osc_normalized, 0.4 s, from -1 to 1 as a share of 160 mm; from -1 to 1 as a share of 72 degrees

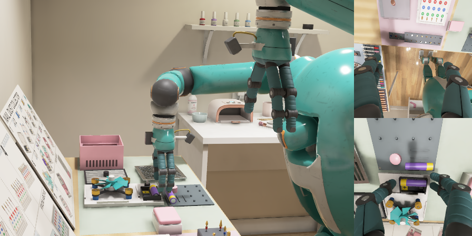R 467 -118 52, 0 -3 -100, -2 100 -3, 71, tips 0 -45 146, 12 43 147, -12 44 147. L 383 302 318, 0 0 -100, 0 -100 0, 126, tips 0 75 145, 12 -74 147, -12 -74 147. Base. Camera 746 1070 481, -25 -95 -21, -97 25 4

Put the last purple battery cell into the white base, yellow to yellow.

[-0.168, 0.056, -0.048, 0.015, -0.001, 0.141, -0.13, 0.000, 0.000, 0.000, 0.000, 0.000, 0.000, 0.000, 0.000, 0.000, 0.000, 0.000, 0.000, 0.000, 0.000, 0.000, -1.00, 0.000, 0.000, 0.000, 0.000, 0.000, 0.000, 0.000, 0.000, 0.000, 0.000, 0.000, 0.000]
